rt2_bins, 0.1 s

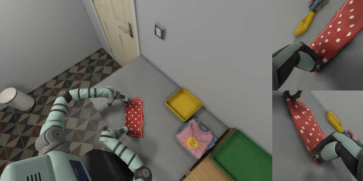R 369 126 23, 8 -1 -100, 99 -12 8, 0, tips 11 37 103, 17 43 105, 2 43 104. L 506 307 14, 5 -4 -100, -76 65 -6, 0, tips 11 -38 102, 16 -46 105, 3 -45 103. Base. Camera 394 -127 983, 22 43 -88, 78 -61 -11

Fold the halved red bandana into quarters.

0 129 128 130 128 128 128 255 128 128 128 128 128 128 128 128 128 128 127 130 128 128 128 255 128 128 128 128 128 128 128 128 128 128 128 128
